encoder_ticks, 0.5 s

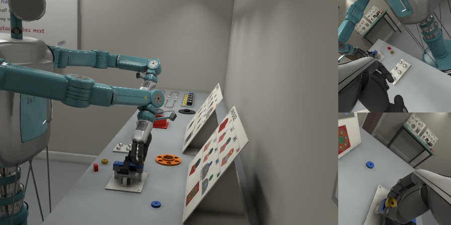R joints 88 -11 -93 35 66 -114 149, 556 -81 83, 0 0 -100, -25 -97 0, 18, tips 15 30 124, 24 62 125, 6 64 125. L joints 89 65 -83 72 124 -90 -94, 469 397 146, 0 0 -100, 18 98 0, 20, tips 17 -22 106, 17 -72 107, 6 -43 74. Torso joints 280. Base. Camera 733 -1152 533, -8 97 -24, 99 10 7
3049,1927,992,2450,2803,756,3743,18,15,30,124,24,62,125,6,64,125,3062,2790,1098,2870,3457,1028,974,20,17,-22,106,17,-72,107,6,-43,74,280,0,0,2048

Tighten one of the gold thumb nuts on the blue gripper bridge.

3080,2052,928,2767,2768,820,3636,24,15,27,124,25,66,125,6,67,126,3061,2789,1098,2869,3457,1029,973,20,17,-22,106,16,-72,107,6,-43,74,281,0,0,2048
